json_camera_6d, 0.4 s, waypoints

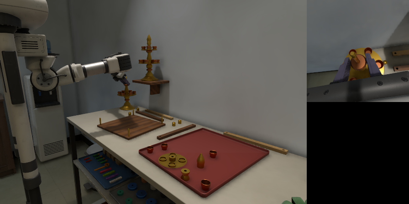R -206 -142 1467, 51 57 65, 71 16 -69, 38. Base. Camera 387, -1 -97 -22
{"arm": {"position": [-0.206, -0.142, 1.467], "rotation": [0.494, -0.808, 0.322, 0.706, 0.156, -0.691], "gripper": 0.038}, "base": [0.000, 0.000, 0.000]}

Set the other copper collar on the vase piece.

{"arm": {"position": [-0.206, -0.141, 1.466], "rotation": [0.505, -0.802, 0.319, 0.695, 0.159, -0.701], "gripper": 0.053}, "base": [0.000, 0.000, 0.000]}
